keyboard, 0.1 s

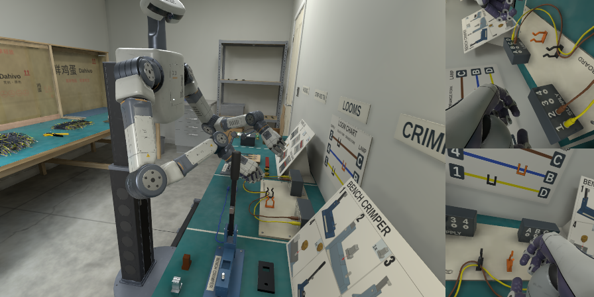R 141 419 879, 30 92 25, 84 -13 -53, 11, tips 18 28 106, 18 65 107, 6 43 74, -10 40 66, -22 39 60. L 297 362 1060, 72 69 8, 0 -11 99, 11, tips 18 -28 107, 18 -65 108, 6 -44 74, -10 -40 66, -22 -39 60. Base. Camera 1333, 1 31 95, 100 -4 0

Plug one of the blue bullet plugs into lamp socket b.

R> a5 f1 w9 i1 q4 j1 L> a2 r6 k1 q1 j1 x1
